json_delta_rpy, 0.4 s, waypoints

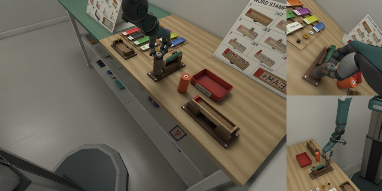R 538 -232 131, 0 0 -100, 89 -46 0, 21, tips 15 28 124, 24 65 125, 7 65 125. Base. Camera 44 -433 502, 55 31 -78, 48 -88 -1

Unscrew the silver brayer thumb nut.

{"arm": {"position": {"x": 0.4, "y": -0.2, "z": 0.6}, "grip": 0.27, "thumb": {"thumb_x": -0.2, "thumb_y": -4.2, "thumb_z": 0.2}, "index": {"index_x": 1.9, "index_y": 3.2, "index_z": 0.2}, "middle": {"middle_x": -3.2, "middle_y": 3.3, "middle_z": 0.2}}}
